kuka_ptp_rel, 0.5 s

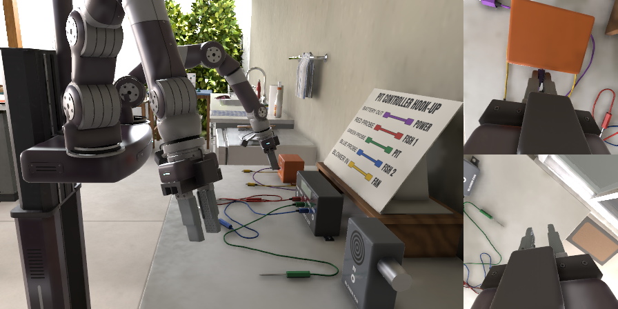R joints 49 15 20 118 12 10 -18, 319 -475 173, 23 -21 -95, -68 -73 0, 30. L joints 12 48 22 75 20 15 -32, 589 285 57, 36 -1 -93, -1 -100 0, 13. Torso joints 781. Base. Camera 322 -999 444, 7 96 -26, 100 -7 3

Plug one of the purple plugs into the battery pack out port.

R: PTP_REL {A1 -0.09, A2 0.16, A3 -0.13, A4 -0.04, A5 -0.39, A6 0.02, A7 0.47}
L: PTP_REL {A1 -0.24, A2 1.41, A3 -1.23, A4 -1.22, A5 -1.62, A6 0.96, A7 1.88}
L: GRIP(0.0)
